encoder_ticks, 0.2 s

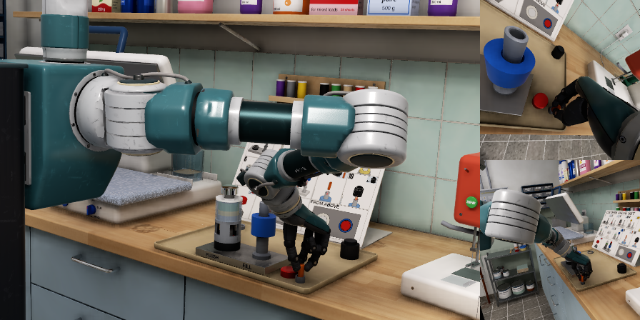R joints 95 64 -121 129 -146 70 -80, 464 -219 43, 1 0 -100, 95 -30 1, 2, tips 15 36 124, 24 51 125, 6 56 125, -10 40 64, -21 39 58. Torso joints 758. Base. Camera -618 -881 469, 78 60 -17, 61 -79 4
3126,2776,675,3514,386,2843,1134,2,15,36,124,24,51,125,6,56,125,-10,40,64,-21,39,58,758,0,0,2048

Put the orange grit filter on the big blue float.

3135,2781,679,3522,397,2849,1127,0,16,48,120,23,47,123,6,49,122,-10,40,61,-20,39,55,758,0,0,2048
